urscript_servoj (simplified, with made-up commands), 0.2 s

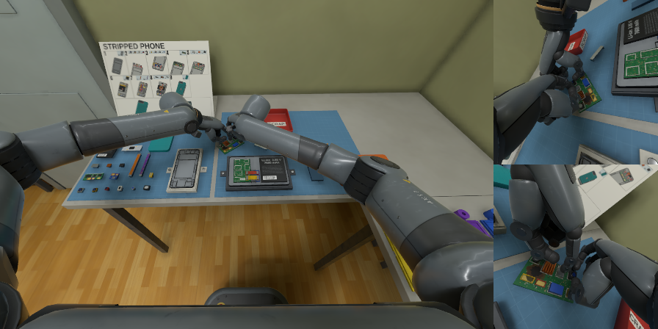R joints 58 23 -61 73 40 -54 35, 690 37 809, 3 2 -100, 88 47 3, 6, tips 17 31 107, 25 62 109, 6 44 75, -13 40 67. L joints 66 57 -77 95 79 -40 6, 639 115 821, -2 2 -100, -67 74 3, 0, tips 35 -77 95, 29 -109 121, 6 -40 65, -13 -38 59. Torso joints 589. Base. Head 0 52. Camera 124 -1 1338, 62 0 -78, -1 -100 0
right: servoj([1.0147, 0.4029, -1.0677, 1.2805, 0.7023, -0.9363, 0.6192])
right: rq_move(240)
right: set_thumb([0.017, 0.031, 0.107])
right: set_index([0.025, 0.062, 0.109])
right: set_middle([0.006, 0.044, 0.075])
right: set_ring([-0.013, 0.040, 0.067])
left: servoj([1.1583, 0.9967, -1.3495, 1.6570, 1.3820, -0.6971, 0.1032])
left: rq_move(255)
left: set_thumb([0.035, -0.077, 0.095])
left: set_index([0.029, -0.109, 0.121])
left: set_middle([0.006, -0.040, 0.065])
left: set_ring([-0.013, -0.038, 0.059])
set_torso([0.589])
set_base([0.000, 0.000, 0.0000])
set_head([-0.0054, 0.8998])

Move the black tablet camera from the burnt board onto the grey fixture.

right: servoj([1.0156, 0.3943, -1.0708, 1.2615, 0.7060, -0.9274, 0.6126])
right: rq_move(244)
right: set_thumb([0.017, 0.033, 0.108])
right: set_index([0.025, 0.061, 0.109])
left: servoj([1.1622, 0.9807, -1.3608, 1.6361, 1.3884, -0.7191, 0.0962])
left: set_thumb([0.036, -0.077, 0.095])
left: set_index([0.028, -0.103, 0.123])
left: set_ring([-0.013, -0.038, 0.060])
set_base([0.000, 0.000, 0.0003])
set_head([-0.0058, 0.8975])
